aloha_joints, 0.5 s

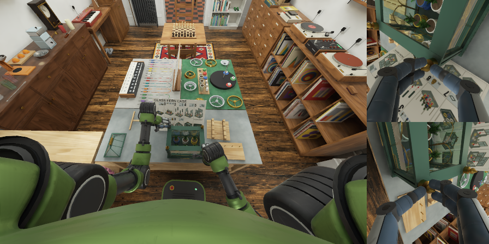R joints -28 -25 131 0 -108 24, 352 -117 223, 62 4 -78, 78 6 62, 6, tips 0 -12 144, 12 10 146, -12 13 146. L joints 0 6 103 -2 -109 -76, 512 139 223, 15 -60 -79, -20 76 -62, 6, tips 0 12 144, 12 -10 145, -12 -12 147. Torso joints 816. Base. Camera 96 5 986, 51 3 -86, 5 -100 0
[-0.007, 0.103, 1.790, -0.032, -1.907, -1.324, 0.05, 0.000, 0.012, 0.144, 0.012, -0.010, 0.145, -0.012, -0.012, 0.147, -0.482, -0.441, 2.292, 0.006, -1.880, 0.413, 0.05, 0.000, -0.012, 0.144, 0.012, 0.010, 0.146, -0.012, 0.013, 0.146, 0.816, 0.000, 0.000, 0.000]

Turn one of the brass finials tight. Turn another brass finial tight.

[-0.083, 0.373, 1.421, -0.025, -1.770, -2.471, 0.00, 0.000, 0.009, 0.143, 0.012, -0.010, 0.145, -0.012, -0.008, 0.145, -0.653, -0.172, 2.083, 0.035, -1.904, 1.820, 0.00, 0.000, -0.009, 0.143, 0.012, 0.008, 0.145, -0.012, 0.009, 0.145, 0.816, 0.000, 0.000, 0.000]
